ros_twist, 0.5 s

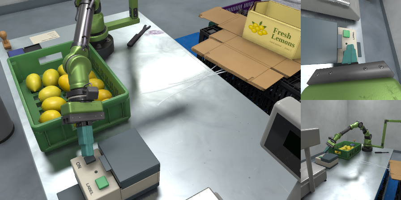R 633 -257 129, 71 -24 -66, 8 -90 42, 0. Camera 1102 -344 701, -65 37 -67, 50 87 0

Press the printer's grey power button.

twist: {linear: {x: -0.001, y: -0.002, z: -0.026}, angular: {x: 0.00, y: 0.00, z: 0.00}}
gripper: {position: 0.000}
